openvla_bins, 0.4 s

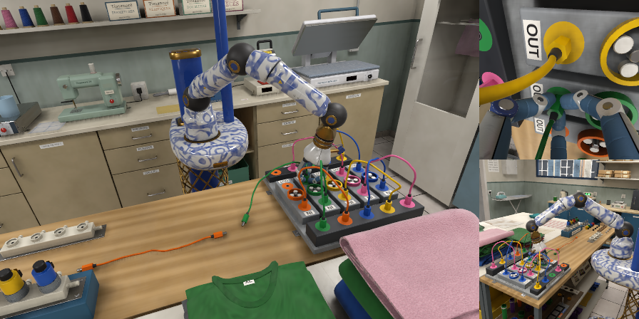R 234 66 982, -16 77 62, -18 59 -79, 9, tips 0 -13 144, 9 5 142, -12 6 143. Base. Camera 612, -7 -87 -48

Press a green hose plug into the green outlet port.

127 125 127 128 128 128 55 128 128 128 128 128 128 128 128 128 128 128 128
